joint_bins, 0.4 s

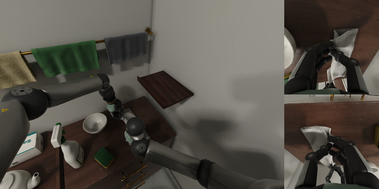R joints 24 12 -62 111 53 -106 -103, 474 -8 68, 30 5 -95, -40 91 -7, 2, tips 0 -8 146, 23 -2 145, 0 12 149, -23 -2 145. L joints 86 14 -107 61 -62 9 -110, 656 73 70, 7 -17 -98, 35 -92 19, 2, tips 0 7 143, 23 -4 145, 0 -12 147, -23 -4 144. Torso joints 773. Base. Head -8 42. Camera 139 -11 707, 73 -10 -67, -14 -99 0

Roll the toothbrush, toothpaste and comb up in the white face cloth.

129 130 130 133 129 126 127 0 128 128 128 128 128 128 128 128 128 128 128 128 131 125 128 127 124 129 130 0 128 128 128 128 128 128 128 128 128 128 128 128 128 128 128 128 128 128
